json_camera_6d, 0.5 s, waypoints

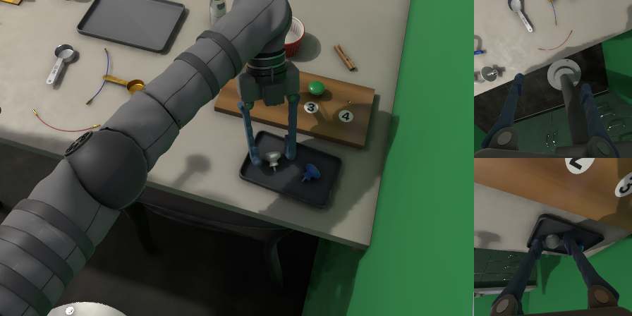R 65 -10 779, 10 84 53, 98 -19 11, 47. L -408 -114 641, 0 48 88, 64 68 -36, 124. Camera 710, 0 -48 -88
{"right": {"position": [0.065, -0.010, 0.779], "rotation": [-0.194, -0.505, 0.841, 0.975, -0.191, 0.111], "gripper": 0.047}, "left": {"position": [-0.408, -0.114, 0.641], "rotation": [0.767, -0.563, 0.308, 0.642, 0.676, -0.363], "gripper": 0.124}}

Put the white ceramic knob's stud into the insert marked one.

{"right": {"position": [0.066, -0.010, 0.779], "rotation": [-0.202, -0.508, 0.837, 0.973, -0.201, 0.113], "gripper": 0.006}, "left": {"position": [-0.407, -0.114, 0.641], "rotation": [0.767, -0.563, 0.308, 0.642, 0.676, -0.363], "gripper": 0.124}}
